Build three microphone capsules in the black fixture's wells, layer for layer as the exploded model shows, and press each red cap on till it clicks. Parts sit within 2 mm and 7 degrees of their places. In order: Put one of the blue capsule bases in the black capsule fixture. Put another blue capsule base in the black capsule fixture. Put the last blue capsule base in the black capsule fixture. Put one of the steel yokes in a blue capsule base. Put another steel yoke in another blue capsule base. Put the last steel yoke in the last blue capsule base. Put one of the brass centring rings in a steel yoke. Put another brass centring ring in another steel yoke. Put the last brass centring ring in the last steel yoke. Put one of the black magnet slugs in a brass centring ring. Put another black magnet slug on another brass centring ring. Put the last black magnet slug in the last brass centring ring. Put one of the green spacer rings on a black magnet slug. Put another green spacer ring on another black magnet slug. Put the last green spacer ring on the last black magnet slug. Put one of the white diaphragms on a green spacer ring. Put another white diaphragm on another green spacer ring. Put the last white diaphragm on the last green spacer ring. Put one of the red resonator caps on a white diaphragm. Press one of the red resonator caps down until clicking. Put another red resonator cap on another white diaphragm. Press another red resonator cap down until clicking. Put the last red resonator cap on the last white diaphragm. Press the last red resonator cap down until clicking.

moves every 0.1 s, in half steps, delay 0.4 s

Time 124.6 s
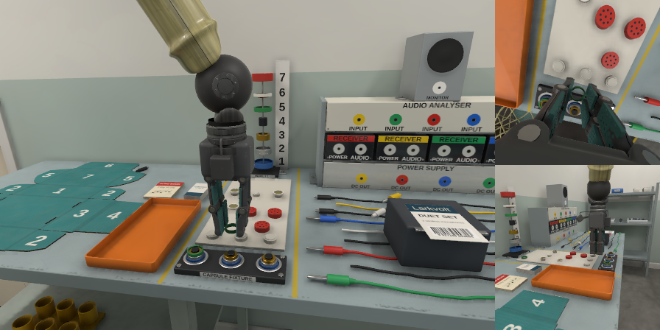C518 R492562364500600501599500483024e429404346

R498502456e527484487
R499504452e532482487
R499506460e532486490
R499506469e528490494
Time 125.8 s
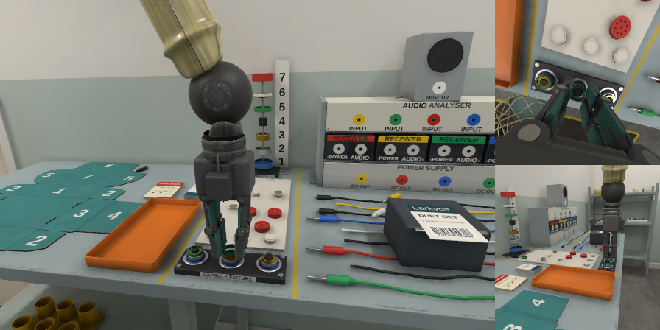C518 R492565351500600501599500483024e439399343

hold
R499500499
hold
hold
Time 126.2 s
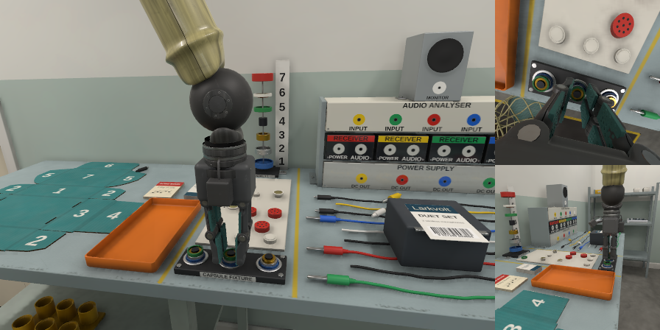C518 R493567351500600500599500483024e441400344

hold
hold
R500502500
hold
hold
R499502499499500501505
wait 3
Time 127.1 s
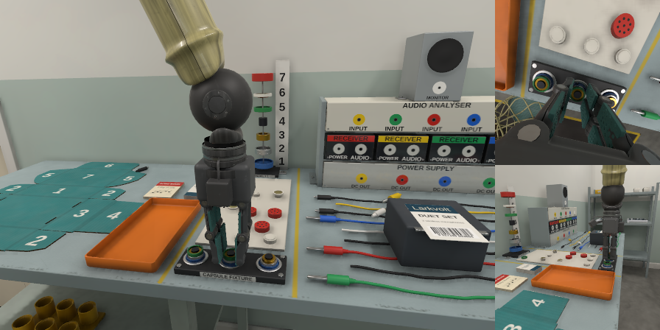C518 R492567351500600501599500483024e441400344

R500498500
hold
hold
R500486500e490492493
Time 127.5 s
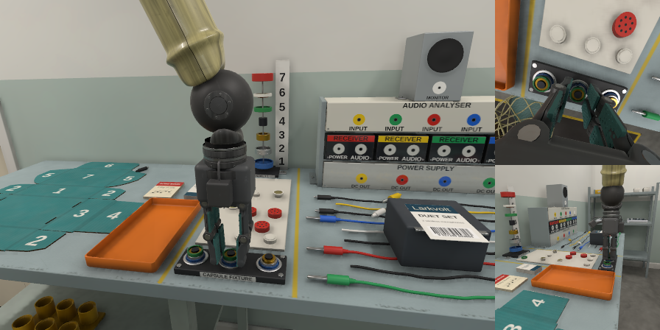C518 R492567351499600500599501483029e441401344

R500474503e473486488
R497474517501494499500e465494494
R498484537500490500500e463506503
R501492562499490499500e459520513
R503496578500490500500
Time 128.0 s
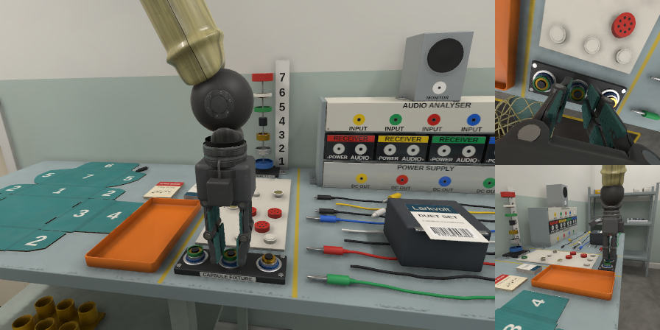C518 R492566351499600500599501483029e440400344

R502496590500490500500
R502496596500490500500e462540528
R500498600500488500500e475538526
R503500600501488501500e483538526
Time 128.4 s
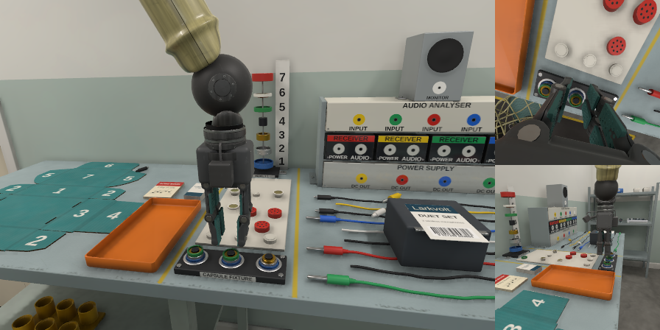C518 R493562359500600500599500488029e432401344

R503502600501490501500e488542527
R502500602501490499500e492540526
R502500602501488499500
R502500599503490500500
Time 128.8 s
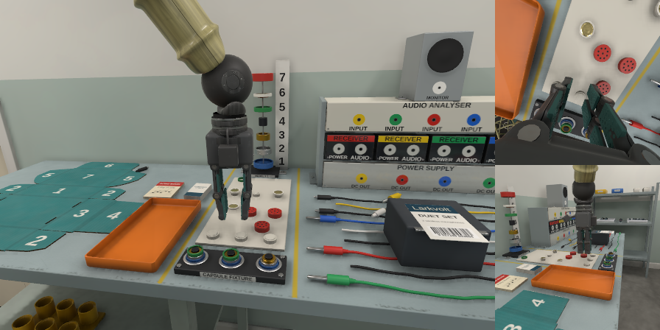C518 R493561380500600499600500496029e424410350

R502500599503490500500e506542525
R503500600501490501500e512542525
R503502600501488501500e515546528
R502506599501488499500e517550528
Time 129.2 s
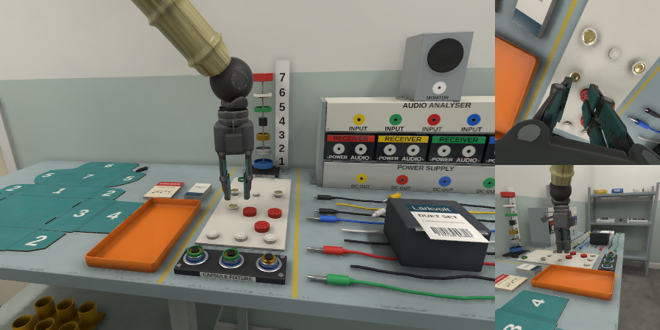C518 R494561402500600499600500505029e421420356

R502510593501490499500
R500512586503490500500
R501514571503490500500
R501514554501490501500
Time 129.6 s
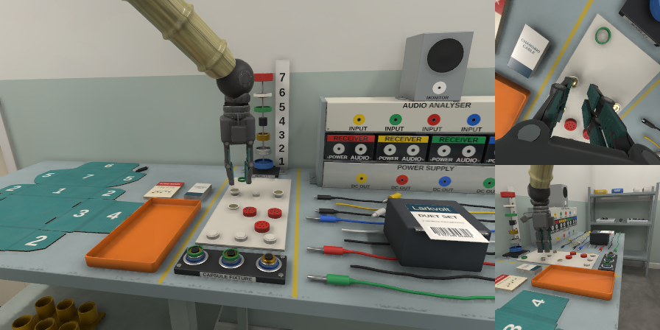C518 R494561424500600499599501513029e422430362

R502512535501492501500e523522511
R500508520503494500500
R500502508
hold
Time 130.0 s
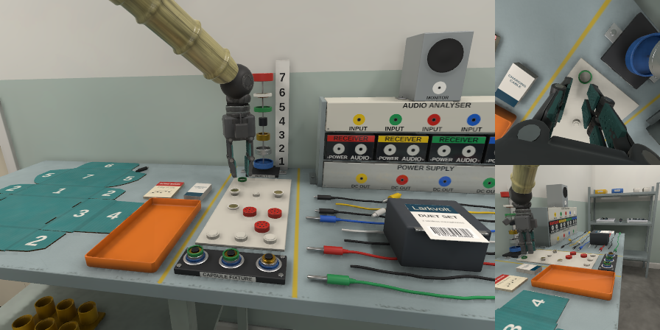C518 R495564442500600499598500520029e426442368

R499498499
hold
hold
hold
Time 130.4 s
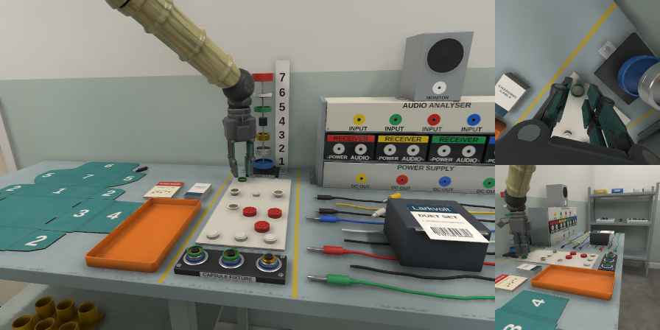C518 R495566448500600500597500525029e429446369

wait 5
R501508499
R503518497
R501520499
R500516500
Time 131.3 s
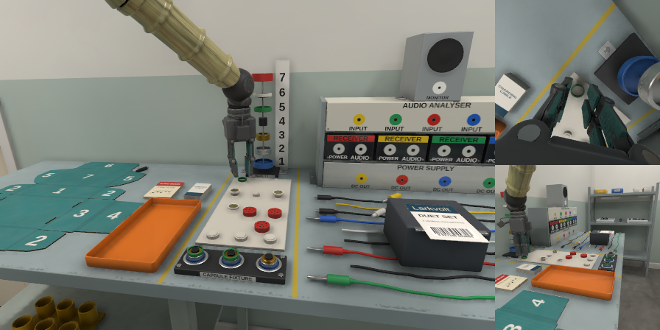C518 R495566448500600500597500525029e429445369

R499508499
R499502499
hold
R500500500500500500494
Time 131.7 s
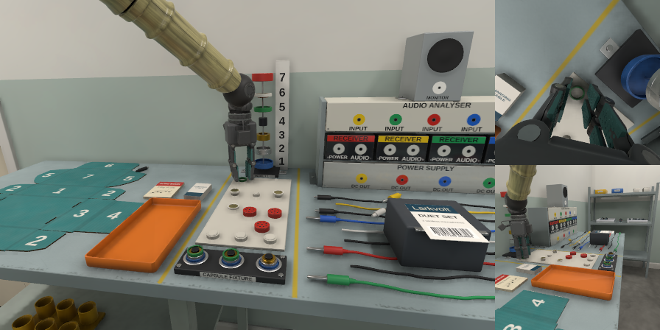C518 R495570448500600500597500525029e429447370

hold
hold
R499498499
hold
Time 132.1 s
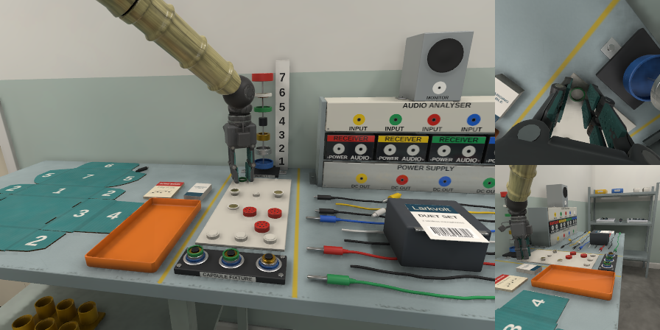C518 R495570448500600500597500525029e429448370

hold
R499478499
R500460497500502500500
R502458480500506500500e496464487
R505470460500510500500e494460486
R507480440500510500500e488454480
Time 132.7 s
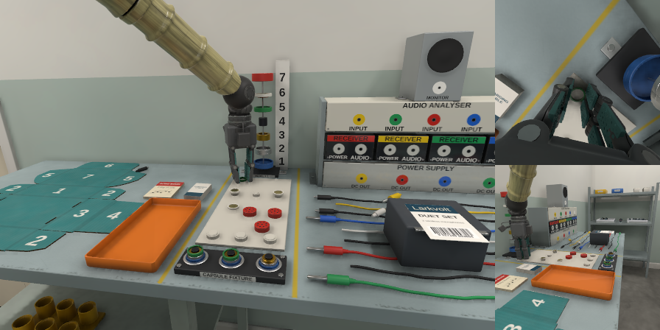C518 R495571448500600500597500525024e429448370

R510484421500512500500e488450478
R512488406500512500500e490448476
R514490399500512500500e493450476
R514496397497512500500e498452476
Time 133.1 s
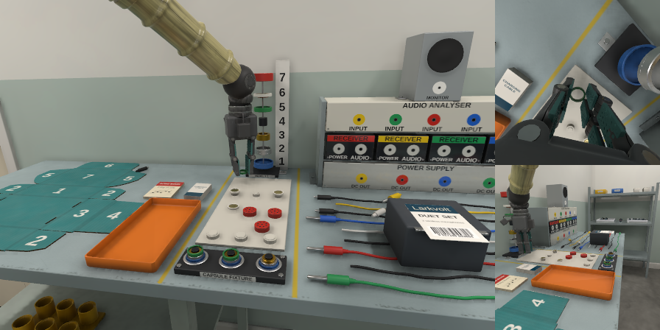C518 R496563444500600500598500521024e428441368

R515498398497512500500e502456477
R515498398499512499500e508458477
R515498398499512499500
R515498398499510501500
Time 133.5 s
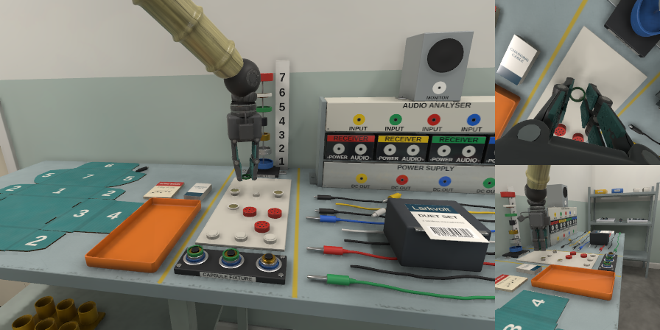C518 R499561424500600501599500512024e426430363

R515498398499510501500e522460477
R517498396499512499500e526460475
R515498398499512499500e528462477
R512498404499512499500e531468480
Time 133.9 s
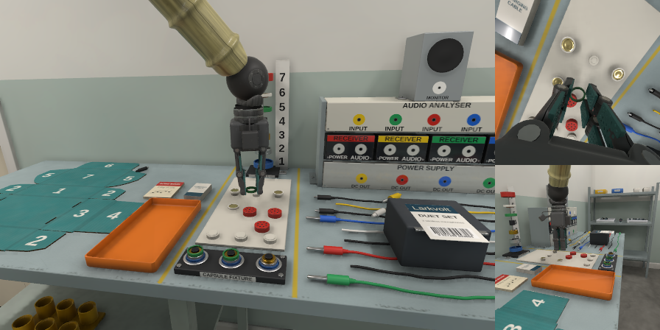C518 R502561402500600501600500503024e427420357

R513500412499512501500e532472481
R510502429499512501500e525480485
R507502443499512499500e520486488
R505500463499508499500
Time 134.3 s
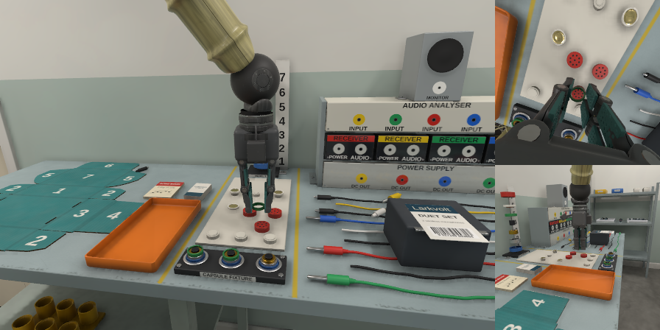C518 R505561380500600501600500495024e433410352

R502498480500506500500
R501500490
hold
hold
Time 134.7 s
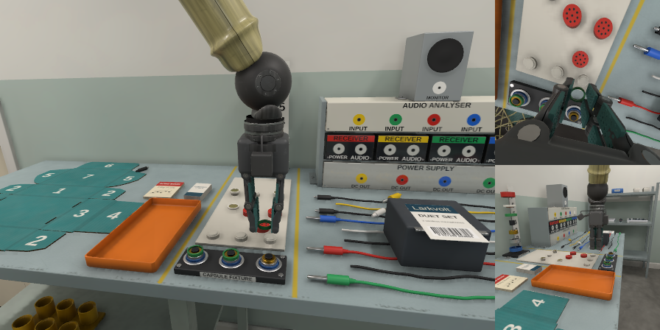C518 R507561364500600500599500486024e440405348

hold
hold
R500500486
R499500469
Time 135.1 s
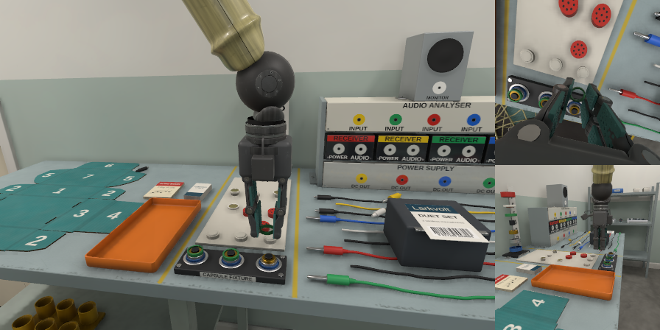C518 R508561361500600501599500483024e442404347

R499502458
R498504453e529484487
R499506460e531486488
R499508469497500500500e528492491
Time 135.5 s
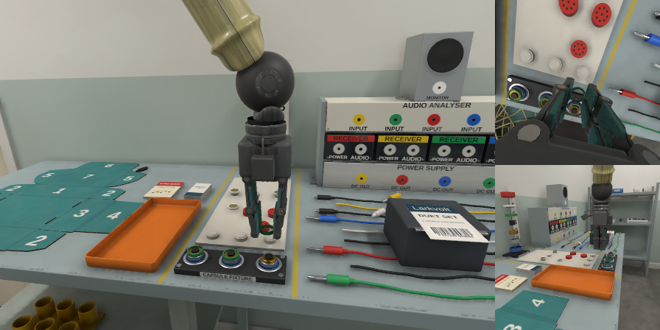C518 R508562360500600500599500483024e442404347

R498508482e518498495
R498508490e510502501
R500508497e509504503
R500510500e510506504
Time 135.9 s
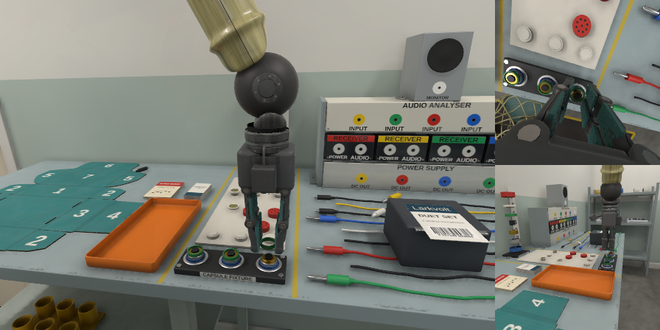C518 R508563351500600501599500483024e448400344

R500510500e510506504
R500510500e510506504
Re506504503
R497502500
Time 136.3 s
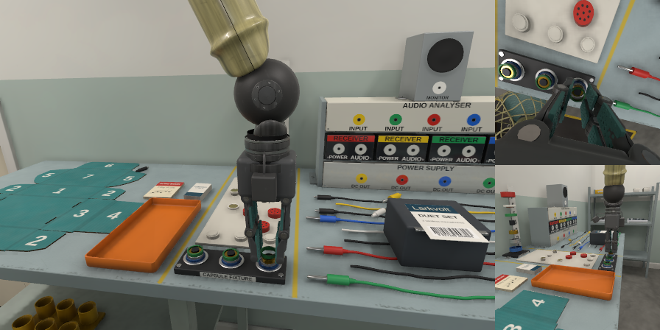C518 R508565349500600500599500483024e452400344

hold
hold
R500498500500500500505
hold
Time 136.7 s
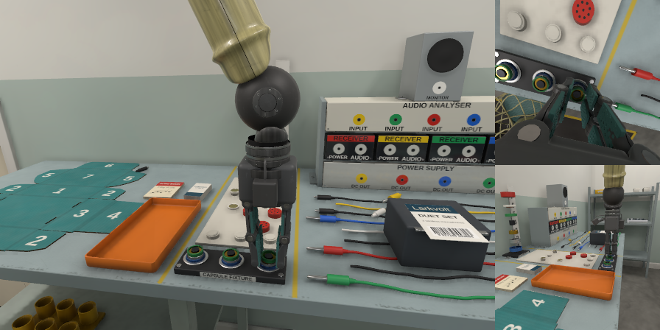C518 R508566349500600499599500483024e454401344

hold
hold
hold
hold
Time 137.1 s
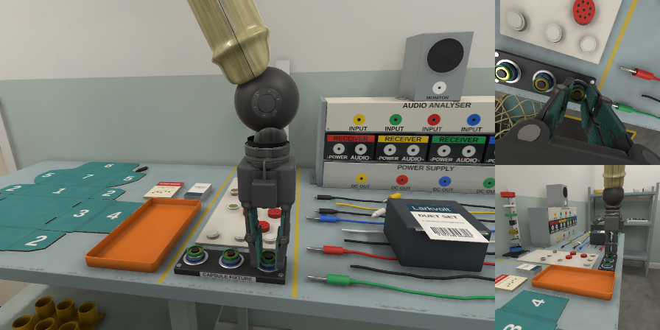C518 R508567349500600499599500483027e454402344

R499498499
R499498499500500500494
R499498499
hold
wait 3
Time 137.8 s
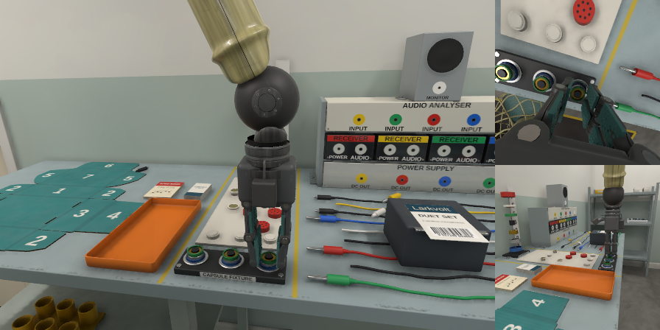C518 R508566349500600499599500483024e453401344

R499500501
hold
R500498503
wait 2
R499500499
hold
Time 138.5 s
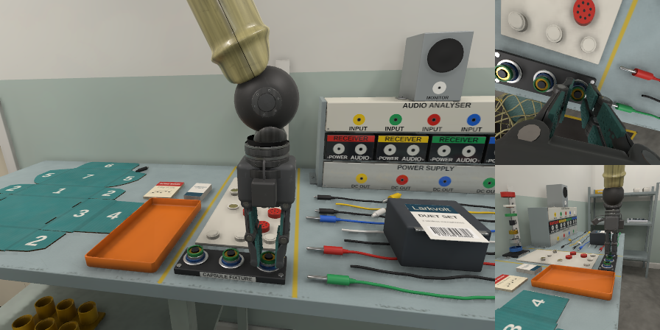C518 R508566349500600499599500483024e453402345

hold
hold
R500500500501500499505
hold
R499498499500500500500
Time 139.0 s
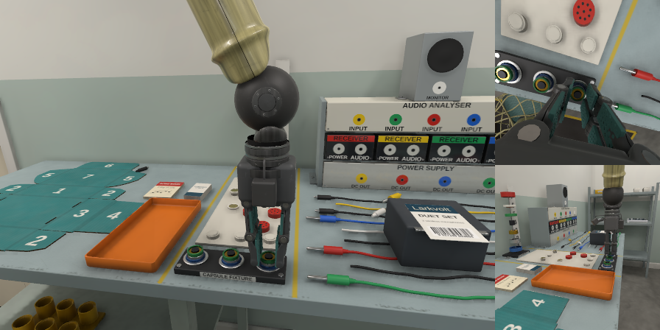C518 R508566349500600499599500483024e453402345

hold
hold
R500500500
hold
hold
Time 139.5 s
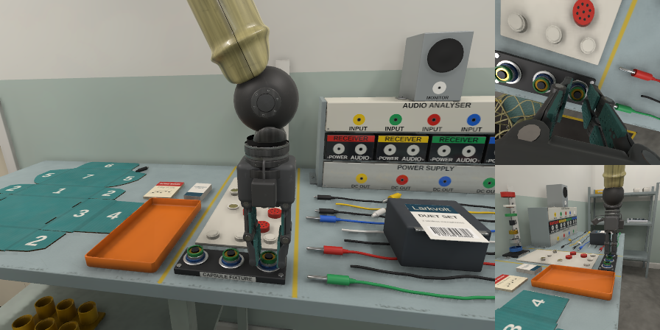C518 R508566349500600500599500483029e453401344

hold
R499486499
R497474503500498500500
R493474519500488500500
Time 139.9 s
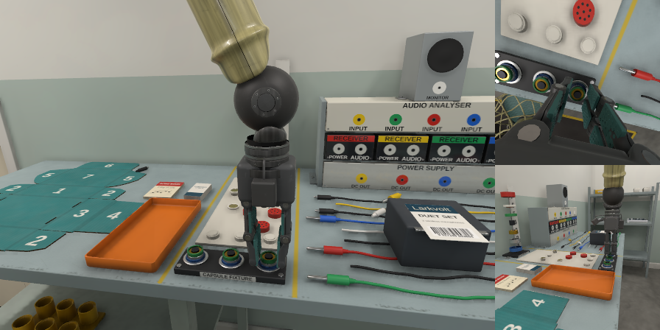C518 R508566349500600500599500483029e453401344

R488484538500480500500
R480492561500476500500e459510511
R475496581500474500500e452516515
R469496595500474500500e447524518
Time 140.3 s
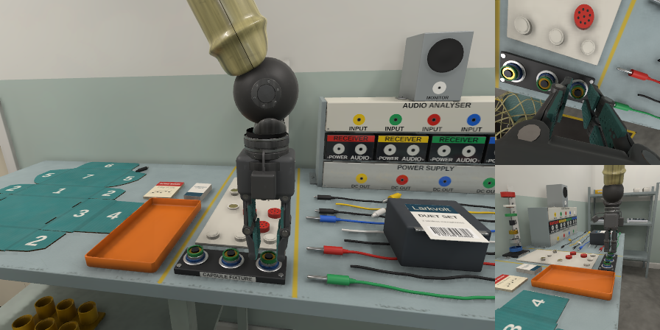C518 R507563350500600500599500485029e450400344

R468498602500474500500e447530521
R466500604500474500500e454532522
R466504604501474501500e462532522
R468510597501474501500e474534522
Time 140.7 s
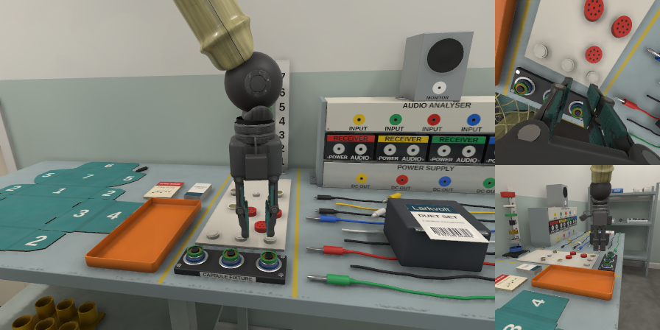C518 R503561364500600500600500503029e441402346

R472512590501474501500e482534522
R477514575501474501500e493528519
R483516555501476501500e502520516
R488512536501480499500e506512508
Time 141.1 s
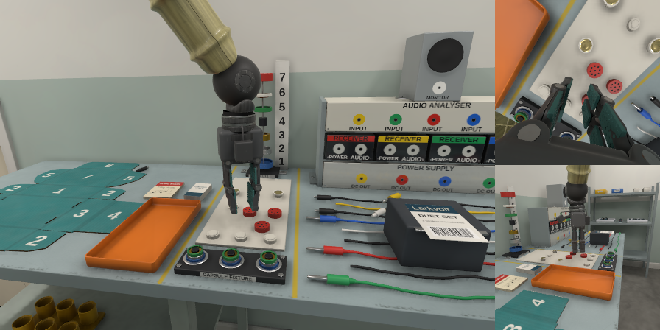C518 R496562387500600499597500523029e429410351

R493506521501488499500e507506504
R496502510501494501500e504502501
R499500501501498501500e503500500
Re501498499
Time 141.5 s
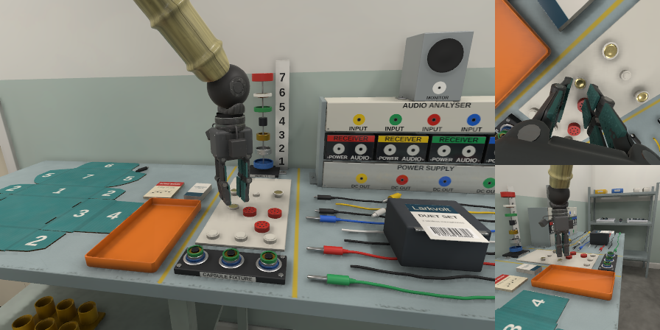C518 R491565402500600499591501540029e426417355

hold
hold
R500510500
R501520499
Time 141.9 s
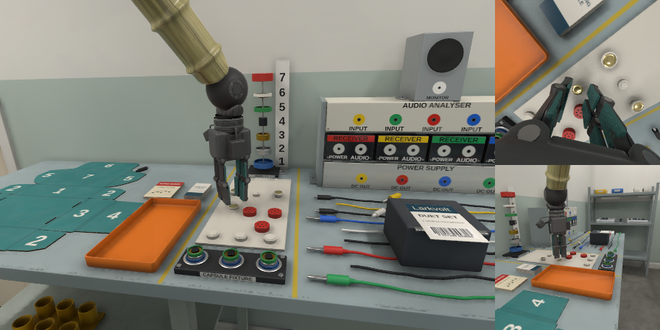C518 R491566404500600500590500544029e427418356

R501524499
R500520500
hold
R500504500
R500500500501500499494
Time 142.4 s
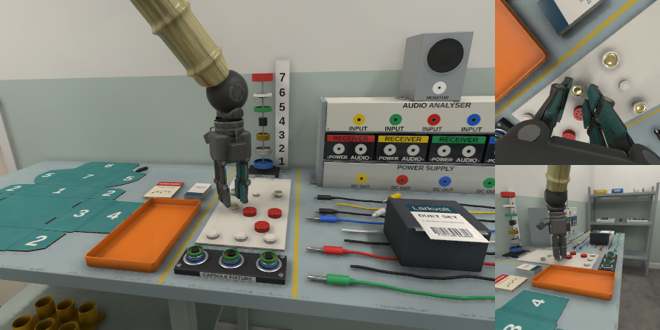C518 R491568404500600500590500544029e428419357

hold
R499498499500500500500
hold
hold
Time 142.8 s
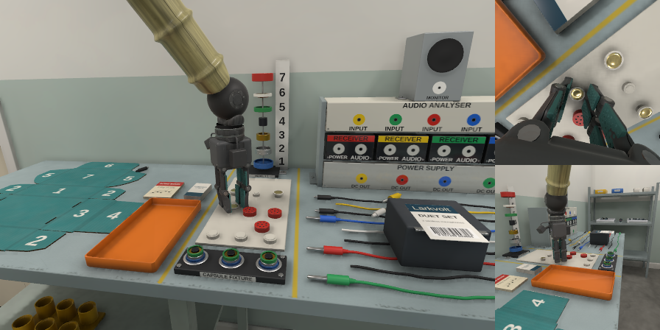C518 R491571404500600500590500544029e428421358

hold
R500480500e500486492
R499462496500502500500e491474483
R491460478500516500500e476472479
R481468454500530500500e464472477
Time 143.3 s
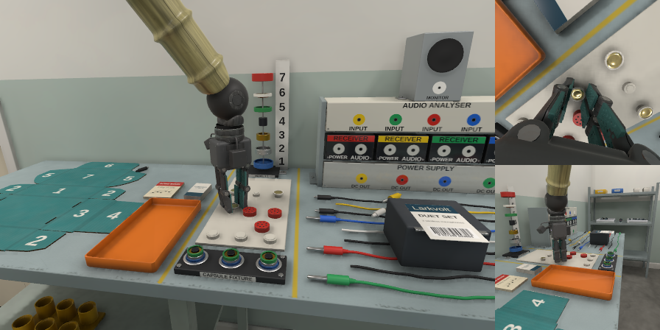C518 R491571404500600500590500544024e428421358

R470478427500536500500e463466470
R466484406500538500500e464460465
R463490395500538500500e468460464
R463494397499538499500e474464467
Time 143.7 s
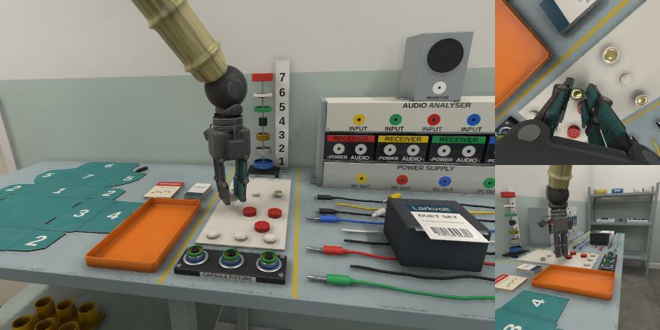C518 R490564400500600500593500537024e426417355

R469500411499538499500e477476475
R475500431500536500500
R482502455499528501500
R490500473499518501500
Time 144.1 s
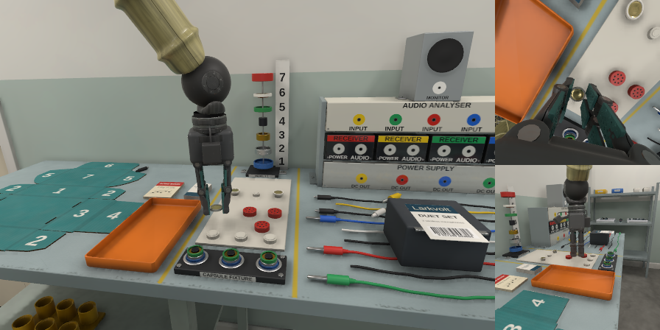C518 R482561380500600501600500509024e419408348

R496500487499508501500
hold
hold
R500500500499500499500
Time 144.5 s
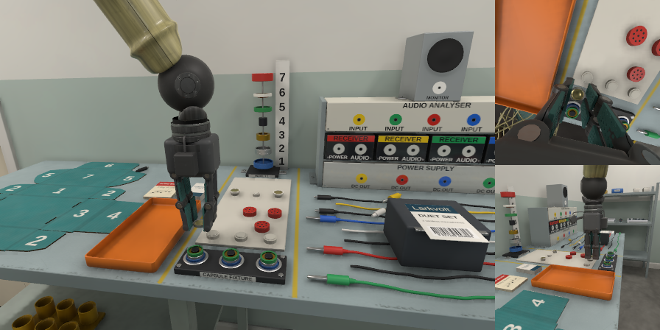C518 R477561367500600500599500485024e415404343

hold
hold
hold
R500500486
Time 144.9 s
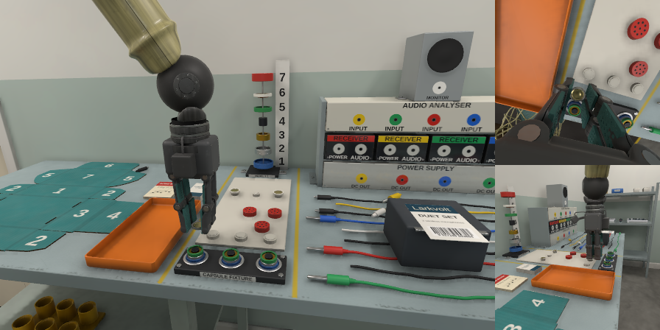C518 R477561366500600500599500483024e415404343

R499500472
R499502460e532478490
R499504455e539476488
R499508460e534484494
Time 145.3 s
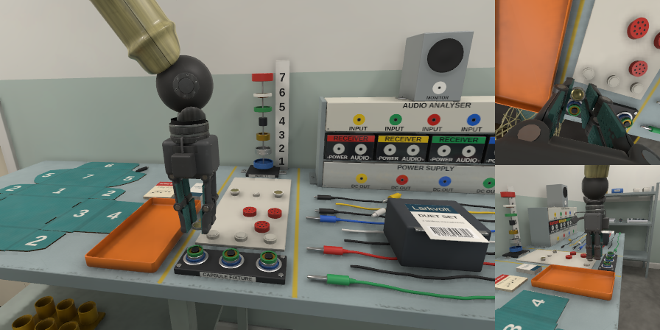C518 R477561366500600499599500483024e414404343

R498508470e524492498
R498508482500500500500e518498501
R500508492e513502504
R500506497e507504504
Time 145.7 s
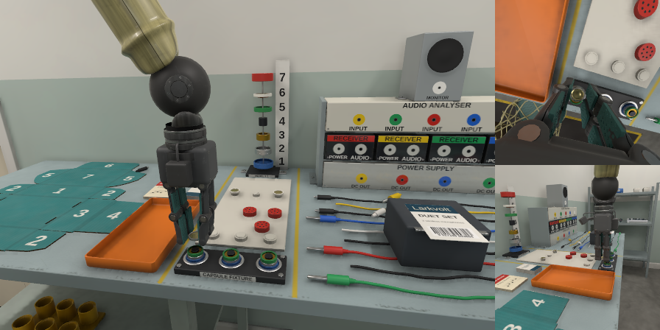C518 R477562357500600500599500483024e420400341

R500506500e507504504
R500506500e507504504
R500504500e504504504
R500502500e503502503
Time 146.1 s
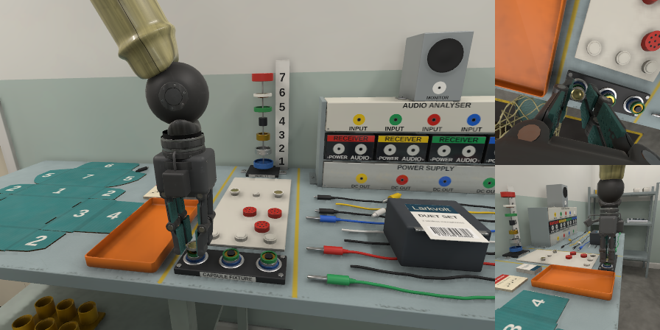C518 R477564354500600500599500483024e424399341

Re501500501
hold
hold
R499500499500500500505
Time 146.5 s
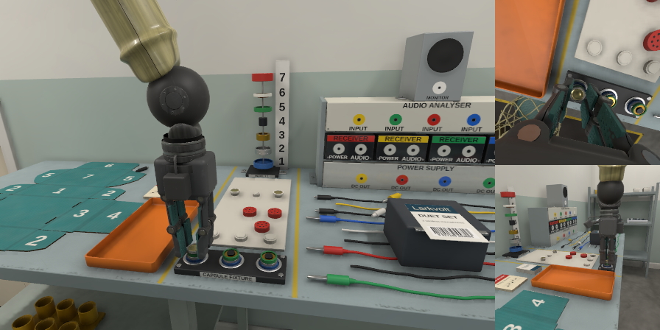C518 R477565354500600500599500483024e425400342

hold
hold
hold
hold
hold
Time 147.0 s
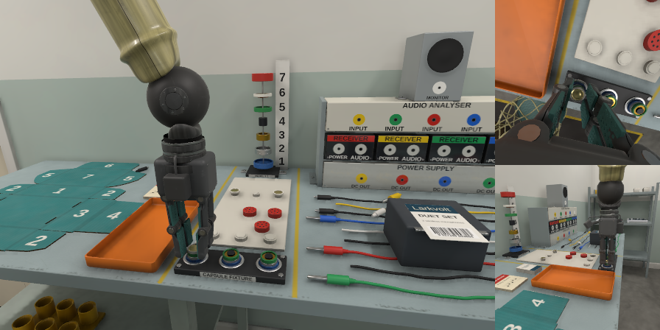C518 R477565354500600500599500483024e425400342

R500486500
R501474504
R507476515
R519488532
R533498552
R544500567e502532527
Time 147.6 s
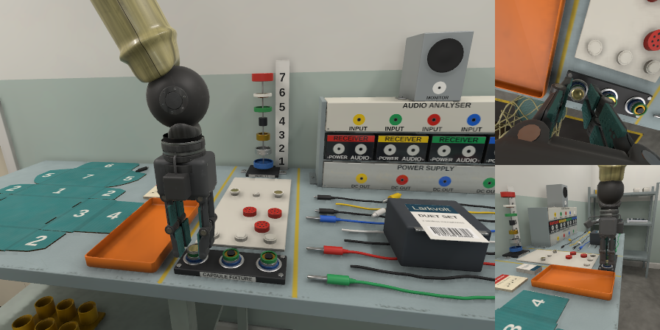C518 R477565354500600500599500483029e424399342

R549498578
R554496582
R554498585e516542535
R554502585
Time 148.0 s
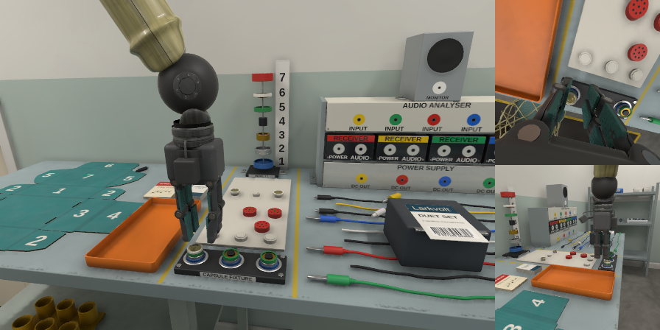C518 R481561361500600500599500483029e420402343

R555500587
R555500587e529544533
R555502587e536542532
R554504585503500500500
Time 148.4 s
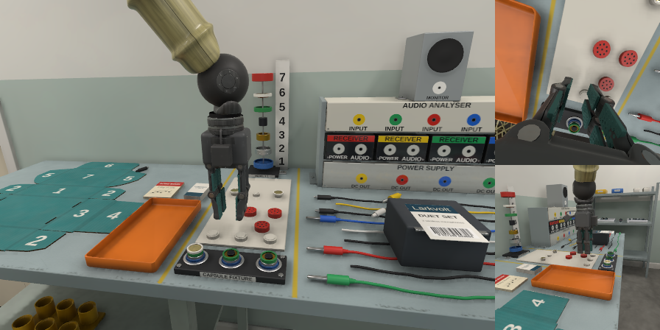C518 R493561379500600499599500483029e421411350

R552508581
R545512574
R538516559e534540522
R529514545e531530516
